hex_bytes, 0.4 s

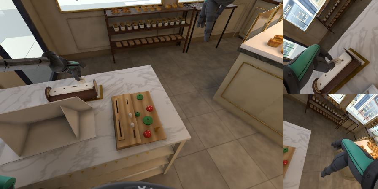R 222 185 485, 0 100 0, 12 0 99, 96, tips 15 -12 123, 21 106 124, 4 106 125, -13 107 122, -28 104 102. L -355 472 558, -10 99 8, 2 8 -100, 0, tips 15 -39 124, 17 -53 125, 6 -45 63, -11 -43 56, -22 -42 50. Base. Camera 626, 0 74 68, 100 0 0

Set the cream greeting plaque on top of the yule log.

8008008008008008000008008008008008008008008008008008008008008008006157819487B478656BFFF810802802800800800800800800800800800800800800800800800
